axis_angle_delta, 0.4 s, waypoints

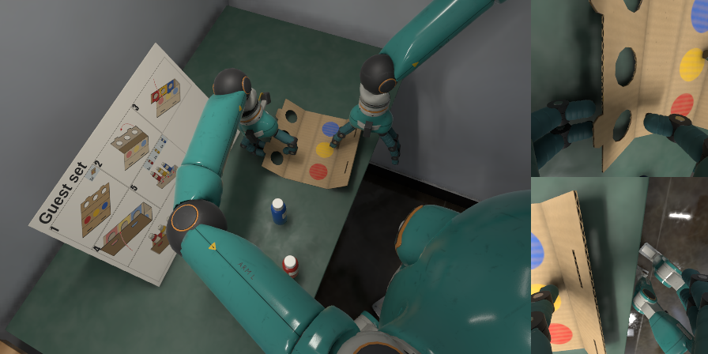R 400 -115 23, -12 6 -99, -80 -59 6, 126, tips 0 -75 146, 12 73 147, -12 74 147. L 523 58 23, -27 -19 -94, -75 -57 33, 45, tips 0 31 130, 12 -30 130, -12 -30 131. Base. Camera 138 277 828, 39 -18 -90, -57 -82 -8

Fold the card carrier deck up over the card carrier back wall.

right position: -0.2 -0.1 -1.1; rotation: -0.39 0.92 0.03 0.1; thumb: 0.0 0.0 0.0; index: 0.0 0.0 0.0; middle: 0.0 0.0 0.0
left position: 0.0 0.0 0.0; gripper: 4.4; thumb: 0.0 0.0 0.0; index: 0.0 0.0 0.0; middle: 0.0 0.0 -0.1
base: 0.0 0.0 0.0
